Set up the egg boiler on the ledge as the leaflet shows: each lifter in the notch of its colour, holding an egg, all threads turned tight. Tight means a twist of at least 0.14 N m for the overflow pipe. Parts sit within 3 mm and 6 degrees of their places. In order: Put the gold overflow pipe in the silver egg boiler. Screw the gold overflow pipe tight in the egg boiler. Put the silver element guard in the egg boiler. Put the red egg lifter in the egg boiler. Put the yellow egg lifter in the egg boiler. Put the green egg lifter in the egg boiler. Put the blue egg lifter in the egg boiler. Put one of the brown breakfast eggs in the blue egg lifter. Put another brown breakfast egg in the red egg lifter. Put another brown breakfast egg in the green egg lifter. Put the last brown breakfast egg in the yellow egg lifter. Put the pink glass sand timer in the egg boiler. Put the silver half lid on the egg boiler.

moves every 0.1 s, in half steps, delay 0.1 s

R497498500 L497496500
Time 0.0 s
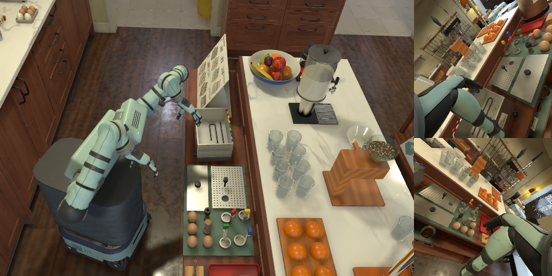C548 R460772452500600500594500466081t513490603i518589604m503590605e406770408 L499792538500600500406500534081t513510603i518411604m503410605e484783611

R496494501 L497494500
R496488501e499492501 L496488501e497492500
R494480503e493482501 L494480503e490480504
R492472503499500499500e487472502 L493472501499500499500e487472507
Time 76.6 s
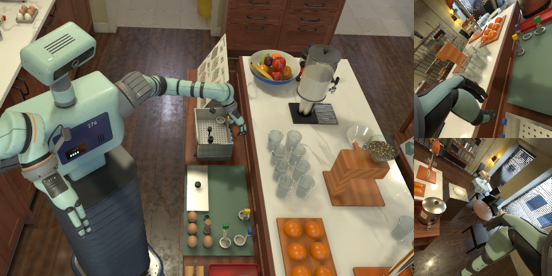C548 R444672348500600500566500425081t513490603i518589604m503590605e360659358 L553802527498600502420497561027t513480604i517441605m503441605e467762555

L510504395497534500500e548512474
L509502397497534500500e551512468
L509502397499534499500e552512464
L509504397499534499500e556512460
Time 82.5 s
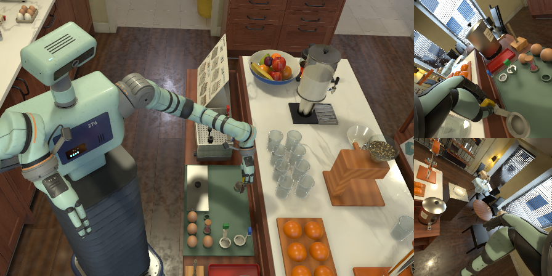C548 R444672348500600500566500425081t513490603i518589604m503590605e360659358 L559804475501600500464500593008t513473604i517452605m504452605e490766538

L487468596500464500500
L487466596500464500500
L485466595500464500500e448482547
L487466596501464501500e448484541
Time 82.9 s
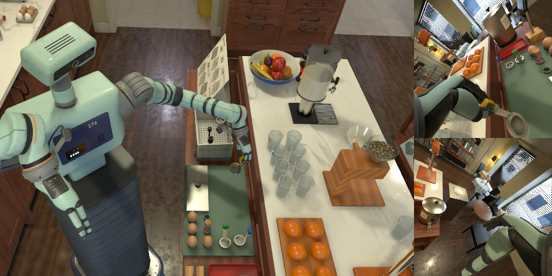C548 R444672347500600500566500425081t513490603i518589604m503590605e360659358 L556797496500600499439501579008t513473604i517452605m504452605e478762550

L487468596501462501500
L487468593500462500500
L487466593500462500500
L487466596503464500500
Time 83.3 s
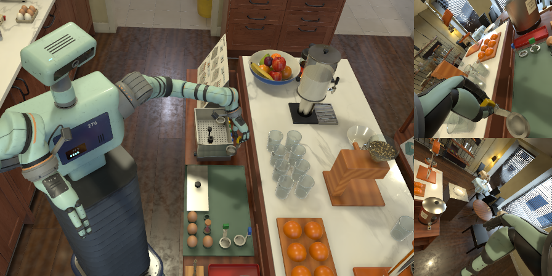C548 R444672348500600500566500425081t513490603i518589604m503590605e360659358 L554791518500600499419501559008t513473604i517452605m504452605e467757558

L487466596503464500500e459480522
L487466593500462500500
L487468593500462500500
L487468593501464501500
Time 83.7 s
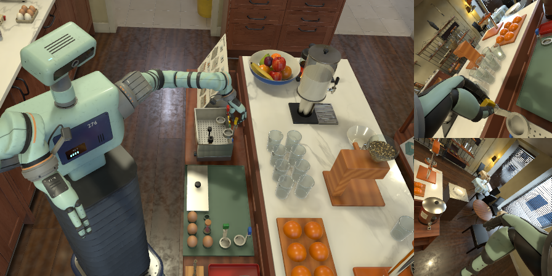C548 R444672348500600500566500425081t513490603i518589604m503590605e360659358 L551784539500600499406501533008t513473604i517452605m504452605e459752563

L487470593501464501500
L488478592503464500500e479488507
L488502586503466500500
L489530576501468499500
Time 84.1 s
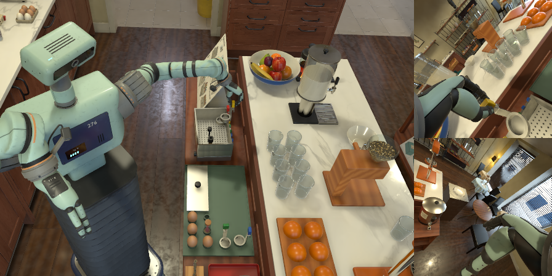C548 R444672348500600500566500425081t513490603i518589604m503590605e360659358 L549779558500600499400500510008t513473604i517452605m504452605e455749565

L493556552501478499500
L496572527501488501500
L499578507
L499576499
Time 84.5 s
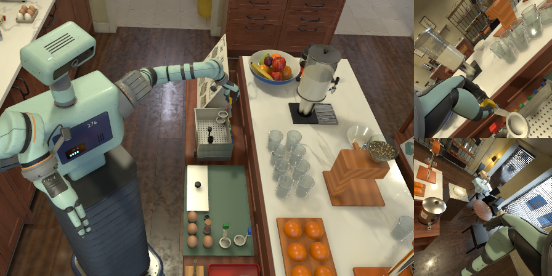C548 R443672348500600500566500425081t513490603i518589604m503590605e360659358 L548790571500600499400500492008t513473604i517452605m504452605e452754562

L499564496501500499500e501538473
L499546496e503532477
L497524497
hold
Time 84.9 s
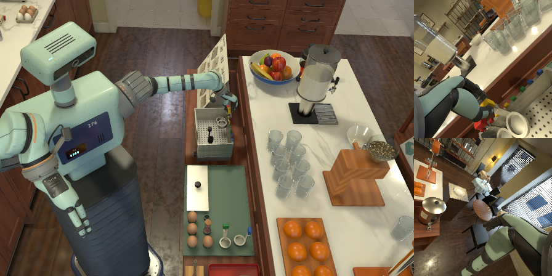C548 R444672348500600500566500425081t513490603i518589604m503590605e360659358 L548806571500600500400500492008t513473604i517452605m504452605e453763556

hold
Lt500486495i500507498m500504498
hold
hold
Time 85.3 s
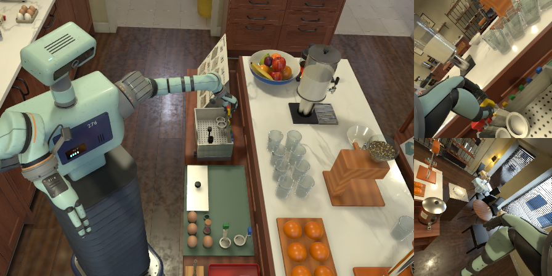C548 R444672348500600500566500425081t513490603i518589604m503590605e360659358 L548807571500600500400500492008t513473604i517451605m503452605e453763556

L500496497
hold
hold
hold
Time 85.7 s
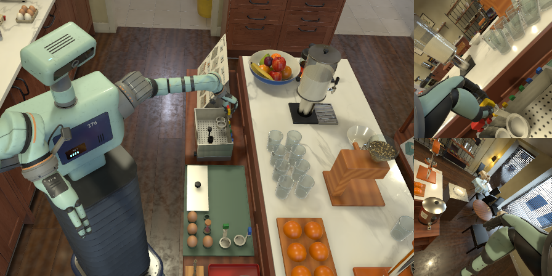C548 R444672348500600500566500425081t513490603i518589604m503590605e360659358 L548807570500600500400500492008t513472604i517451605m503452605e453763556

L504508499501508499500
L508518497503512500500
L507520499501508501500
L503518500500504500500
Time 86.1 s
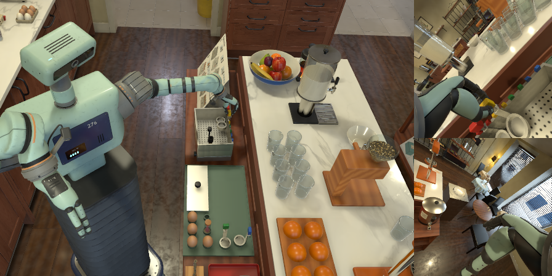C548 R443672348500600500566500425081t513490603i518589604m503590605e360659358 L549810570500600501400500497008t513472604i517451605m503452605e455764556

L499518499
L497516497
hold
L499498499
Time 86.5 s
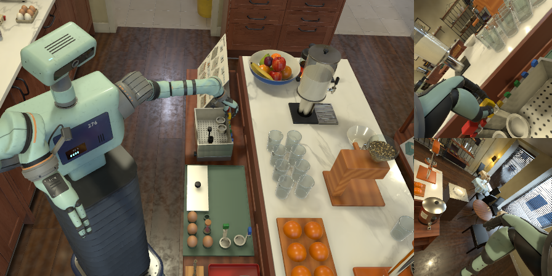C548 R444672348500600500566500425081t513490603i518589604m503590605e360659358 L549814570500600501400500498008t513472604i517451605m503452605e455765554

hold
hold
Lt500491497i500506498m500504498
Lt500497499i500502499m500501499
Lt500501500i500499500m500499500
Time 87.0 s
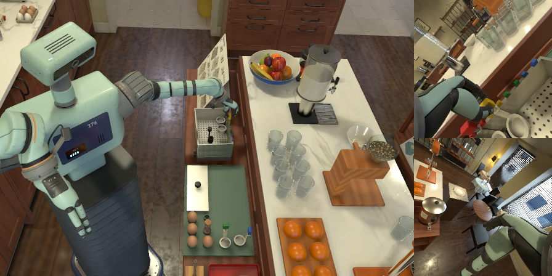C548 R444672348500600500566500425081t513490603i518589604m503590605e360659358 L549814570500600501400500498009t513473604i517451605m503451605e455765554

Lt500501500i500498500
Lt500501500i500498500m500498500
Lt500502500i500497500m500497500
Lt500505500i500494500m500493500
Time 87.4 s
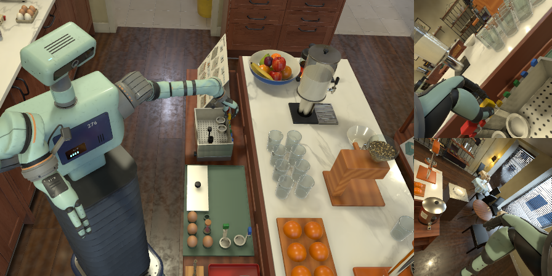C548 R443672348500600500566500425081t513490603i518589604m503590605e360659358 L549814570500600501400500498013t513475604i517448605m503449605e455765554

Lt500505500m500493500
Lt500503500
Lm500498500
hold
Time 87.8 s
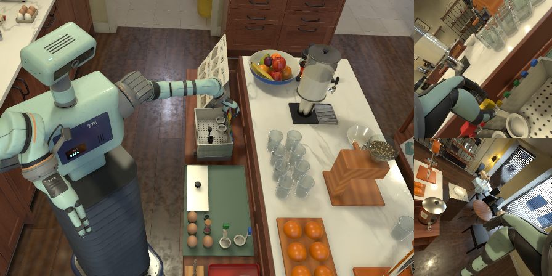C548 R444672348500600500566500425081t513490603i518589604m503590605e360659358 L549814570500600501400500498023t513479604i517443605m503443605e455765554

hold
Lt500499500
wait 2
L496472499
L494444494t500502500i500498500m500498500
L493430476500506500500
L491428455500514500500
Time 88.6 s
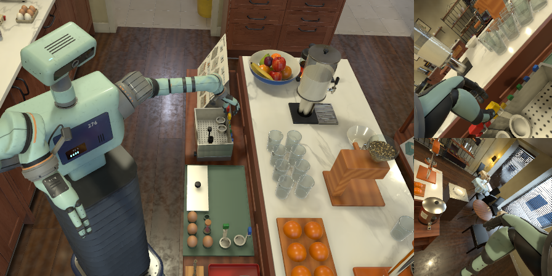C548 R444672348500600500566500425081t513490603i518589604m503590605e360659358 L548805568500600501400500500025t513479604i517442605m503441605e453761558

L491452427500522500500e489490506
L491482404500528500500e494508494
L492498394499532501500e499512490
L495504391497532500500
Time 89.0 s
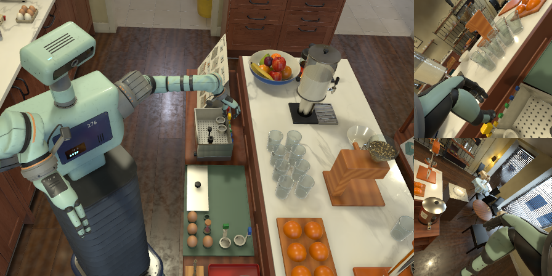C548 R443672348500600500566500425081t513490603i518589604m503590605e360659358 L546799549500600502402500520027t513480604i517441605m503441605e452761558

L495504391497532500500
L493506393499532501500
L493504393499532501500
L493504393499532499500
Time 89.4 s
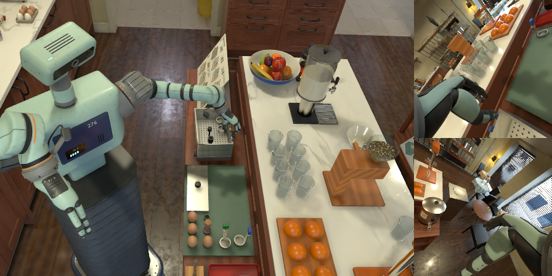C548 R444672348500600500566500425081t513490603i518589604m503590605e360659358 L545801526500600501409500542027t513480604i517441605m503441605e455764555

L492504391499532499500e530520479
L491504393499532501500e537520477
L492504394499532501500e542518477
L493504393499532501500e545518474
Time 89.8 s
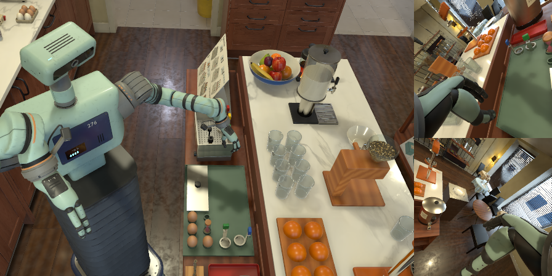C548 R443672347500600500566500425081t513490603i518589604m503590605e360659358 L544803502501600501422500563027t513480604i517441605m503441605e462768550

L495504394499532501500e548516468
L493504395497532500500e549516464
L493502395499532499500e551516460
L492504394500532500500e553516454
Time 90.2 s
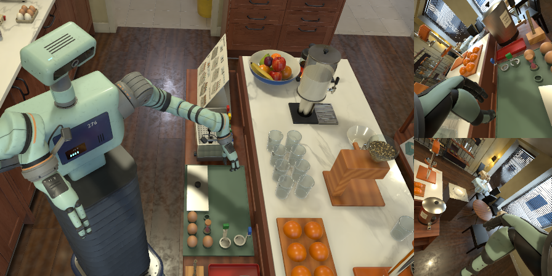C548 R444672347500600500566500425081t513490603i518589604m503590605e360659358 L543804479501600501440500580027t513480604i517441605m503441605e474772542

L492502394499530501500e556514449
L492502394499530501500e553514443
L492504394497532500500e552514439
L492504397497532500500e549510433
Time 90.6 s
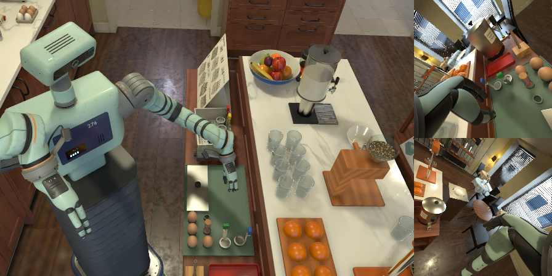C548 R444672347500600500566500425081t513490603i518589604m503590605e360659358 L541806455500600500460500592027t513480604i517441605m503441605e486775530

L492504397500530500500e547508426
L492506400500530500500e542506423
L492526414497526500500
L494544432497520500500
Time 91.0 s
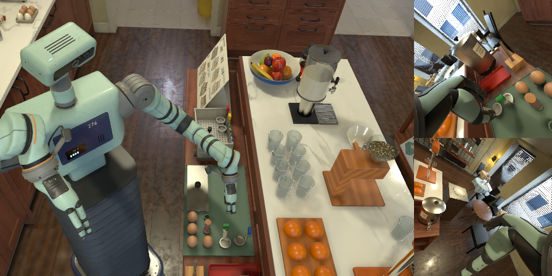C548 R444672347500600500566500425081t513490603i518589604m503590605e360659358 L540810433500600500481500598027t513480604i517441605m503441605e494776513

L494546460499512499500
L497542486
L499524499
L497506503500500500500
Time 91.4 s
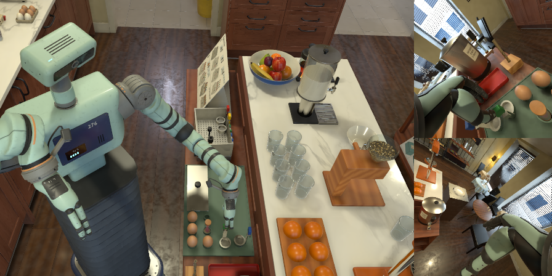C548 R444672347500600500566500425081t513490603i518589604m503590605e360659358 L540819428500600500487500599027t513480604i517441605m503441605e494778508

hold
hold
hold
hold
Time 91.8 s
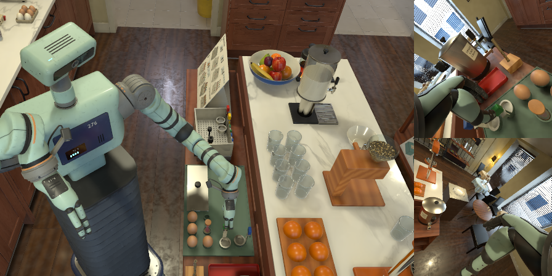C548 R444672347500600500566500425081t513490603i518589604m503590605e360659358 L540819428500600500487500599027t513480604i517441605m503441605e494778508

hold
hold
hold
L499516504500502500500
L500534506500504500500
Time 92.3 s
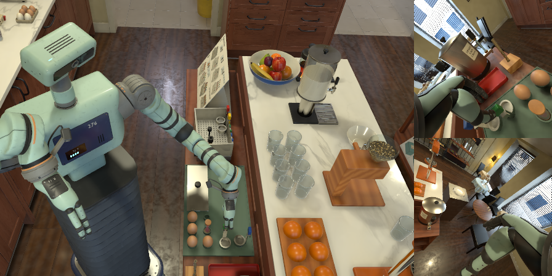C548 R444672347500600500566500425081t513490603i518589604m503590605e360659358 L540820428500600500488500599027t513480604i517441605m503441605e493779508

L500536503
L499532501
L499518501
hold
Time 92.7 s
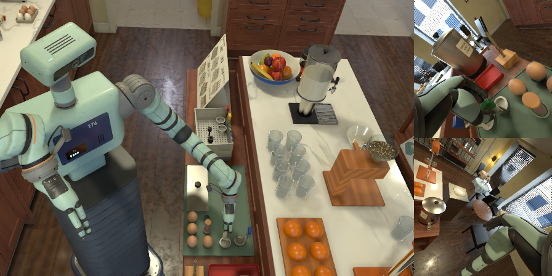C548 R444672347500600500566500425081t513490603i518589604m503590605e360659358 L540828428499600500489500599027t513480604i517441605m503441605e492780506

hold
Lt500498500i500503500m500503500
Lt500496500i500505500m500506500
Lt500496500i500505500
Lt500496500i500505500m500506500
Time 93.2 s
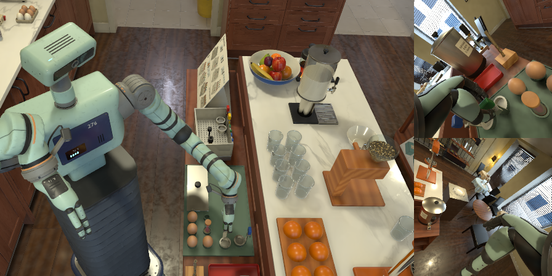C548 R444672347500600500566500425081t513490603i518589604m503590605e360659358 L540828428500600500489500599019t513477604i517445605m503445606e492780506

Lt500497500i500505500m500506500
Lt500497501i500506500m500506500
Lt500497501
Lt500496500
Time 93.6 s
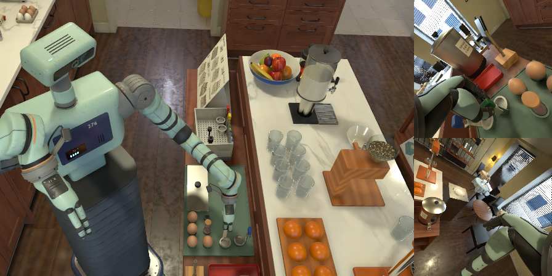C548 R444672347500600500566500425081t513490603i518589604m503590605e360659358 L540828428500600500489500599011t513475605i517451606m503451606e492780506

Lt500495498i500503499m500502499
L499498501t501490496i500506497m501504498
Lt501486495i500509496m501505497
Lt501487496
